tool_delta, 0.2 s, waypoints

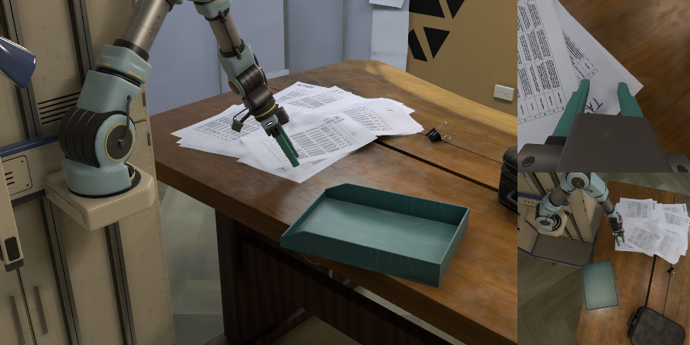R 64 731 1551, 47 88 -1, -2 0 -100, 38. Camera 1520, -2 44 90, 100 4 0

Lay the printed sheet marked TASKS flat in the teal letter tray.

R500500505501501500500
